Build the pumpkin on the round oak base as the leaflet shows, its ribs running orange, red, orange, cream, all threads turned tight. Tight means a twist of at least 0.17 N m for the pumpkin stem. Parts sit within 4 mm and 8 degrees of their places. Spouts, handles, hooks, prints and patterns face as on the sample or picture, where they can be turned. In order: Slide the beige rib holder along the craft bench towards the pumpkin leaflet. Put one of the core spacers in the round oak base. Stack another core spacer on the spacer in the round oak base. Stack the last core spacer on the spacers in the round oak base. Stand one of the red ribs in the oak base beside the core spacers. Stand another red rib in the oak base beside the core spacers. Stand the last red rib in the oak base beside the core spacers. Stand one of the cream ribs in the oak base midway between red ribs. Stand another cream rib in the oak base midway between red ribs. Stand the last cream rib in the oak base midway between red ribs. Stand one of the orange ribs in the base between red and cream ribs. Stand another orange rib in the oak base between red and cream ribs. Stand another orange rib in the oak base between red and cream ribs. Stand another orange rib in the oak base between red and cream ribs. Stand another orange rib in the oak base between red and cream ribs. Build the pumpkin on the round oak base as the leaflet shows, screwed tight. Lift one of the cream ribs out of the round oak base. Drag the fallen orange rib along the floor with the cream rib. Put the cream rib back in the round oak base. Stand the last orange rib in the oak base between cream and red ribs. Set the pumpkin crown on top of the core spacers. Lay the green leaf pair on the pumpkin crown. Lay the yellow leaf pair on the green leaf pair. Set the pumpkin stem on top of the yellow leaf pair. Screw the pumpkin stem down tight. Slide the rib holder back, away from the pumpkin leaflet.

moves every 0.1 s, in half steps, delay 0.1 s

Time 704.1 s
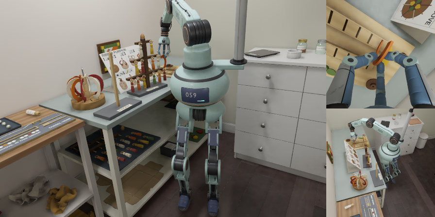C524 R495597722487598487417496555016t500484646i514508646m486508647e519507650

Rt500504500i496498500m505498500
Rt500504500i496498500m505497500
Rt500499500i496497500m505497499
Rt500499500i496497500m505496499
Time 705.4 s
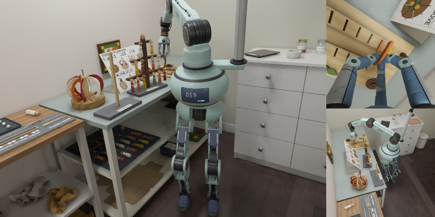C524 R495596722487598487417496555001t500489646i506505645m495505645e519506650

R500472500
R502476500
R502484500
R500492500
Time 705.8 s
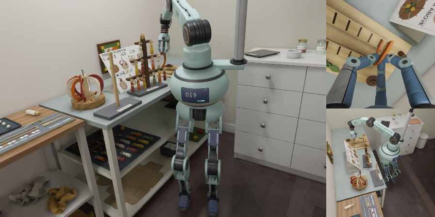C524 R496590722487598487417496555001t500489646i506505645m495505645e520503649

hold
hold
hold
R498484498
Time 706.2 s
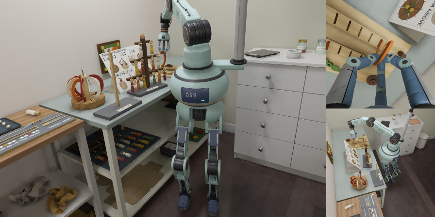C524 R496590722487598487417496555001t500489646i506505645m495505645e520503649

R495464493
R481444477
R470434459500500498500
R456434441
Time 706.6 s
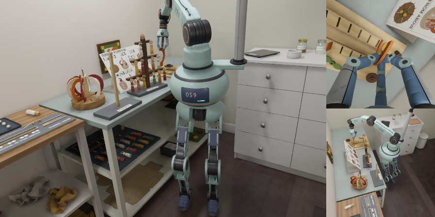C524 R492579717488598488417496555001t500489646i506505645m495505645e518494644

R447440427
R446450419498498498500
R445458417
R443464413498498498500
